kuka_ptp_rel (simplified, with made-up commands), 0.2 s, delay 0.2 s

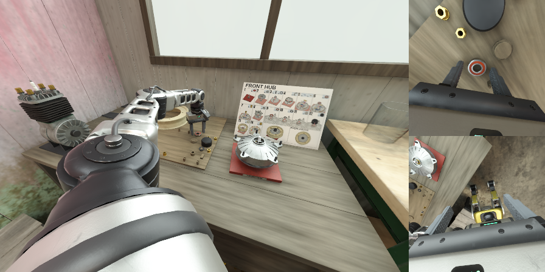R joints 163 -9 -134 54 -7 108 -135, 341 25 488, 0 0 -100, 0 -100 0, 110. L joints 78 74 -91 45 96 -79 -128, 384 659 31, -1 0 -100, -99 15 1, 57. Torso joints 361. Base. Head 60 35. Camera 85 76 452, 42 71 -57, 86 -51 0

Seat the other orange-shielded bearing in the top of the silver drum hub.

; hold
